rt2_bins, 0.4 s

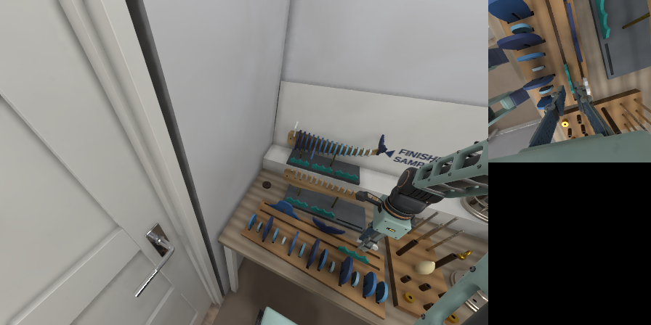R 415 -73 128, 0 0 -100, 100 -9 0, 22. Base. Camera -4 173 698, 69 34 -64, 44 -90 0

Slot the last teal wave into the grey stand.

0 127 127 115 128 128 128 214 128 128 128
